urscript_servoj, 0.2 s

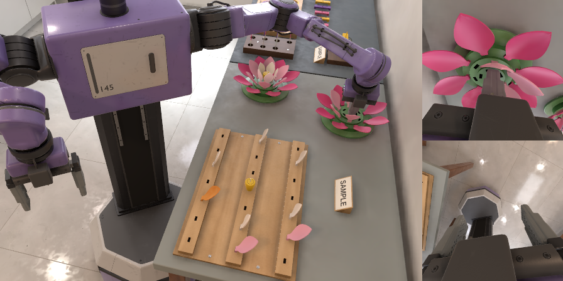R joints 152 48 41 119 -28 -92 77, 421 -212 234, 0 0 -100, 0 -100 0, 94. L joints 113 119 66 103 -70 -121 -6, 246 648 57, -20 14 -97, -56 -83 -1, 0. Torso joints 697. Base. Camera 958 -94 840, -66 25 -70, 35 94 1
servoj([2.6475, 0.8359, 0.7172, 2.0727, -0.4895, -1.6097, 1.3464]) # right
rq_move(0) # right
servoj([1.9674, 2.0714, 1.1566, 1.7967, -1.2216, -2.1183, -0.1076]) # left
rq_move(255) # left
set_torso([0.697])
set_base([0.000, 0.000, 0.0000])

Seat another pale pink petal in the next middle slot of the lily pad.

servoj([1.9697, 2.0729, 1.1491, 1.7951, -1.2291, -2.1093, -0.1134]) # left
